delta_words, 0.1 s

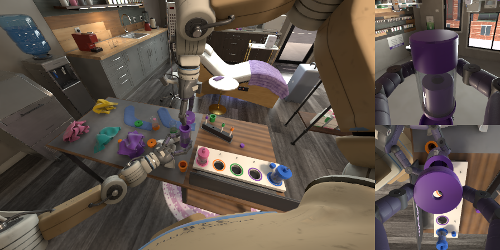R 2 303 345, -2 100 -2, 29 3 96, 53, tips 0 -34 146, 0 35 146. L -8 432 345, 74 0 68, -68 0 74, 42, tips 0 27 145, 0 -31 146. Base. Head -22 46. Camera 1513, 1 71 70, 100 -1 0

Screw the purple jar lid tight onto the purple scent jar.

R left 2 tipaway 0 close 15t500522494i500468490 L left 2 tipaway 0 close 15t500472488i500543481 B470463464
